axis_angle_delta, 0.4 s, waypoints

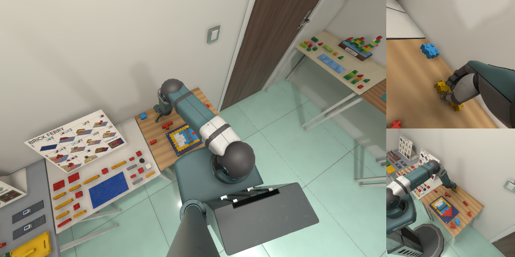R 622 255 24, 7 -1 -100, 90 43 6, 17, tips 16 29 125, 21 63 127, 4 59 126. Base. Camera -2 157 994, 40 -11 -91, -27 -96 0

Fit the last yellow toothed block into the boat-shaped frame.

position: -0.4 -0.2 1.6; gripper: 0.3; thumb: -0.1 0.9 -0.2; index: 0.0 -0.2 -0.1; middle: 0.0 -0.8 -0.4
base: 0.0 0.0 0.0
